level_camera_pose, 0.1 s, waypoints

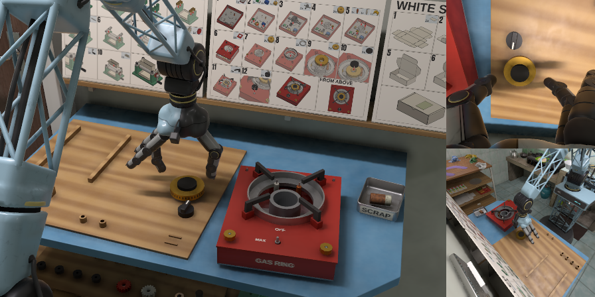R -88 773 1105, 0 100 -1, -98 0 21, 98, tips 0 -62 176, 30 124 157, 0 59 178, -30 125 157. Camera 857, 0 55 84, 100 0 0
R478693526500600499402500521098t500500500i500500500m500500500r500500500

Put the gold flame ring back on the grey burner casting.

R478701526500600500402500522098m500501500
